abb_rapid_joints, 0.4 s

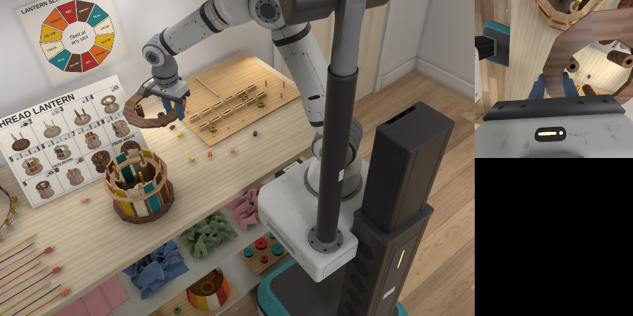R joints -34 18 106 0 56 -81, 465 272 244, 0 -1 -100, 90 43 0, 33. Torso joints 505. Base. Camera -518 619 1092, 61 -33 -72, -56 -83 -9
MoveAbsJ [-34.0,18.1,105.9,-0.4,56.0,-81.0], vmax, fine, tool0;
g_MoveTo 33.2;
Set_torso [505.0];
Set_base [0.0,0.0,0.0];

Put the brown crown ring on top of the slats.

MoveAbsJ [-46.1,19.6,104.0,0.0,56.5,-78.1], vmax, fine, tool0;
g_MoveTo 0.0;
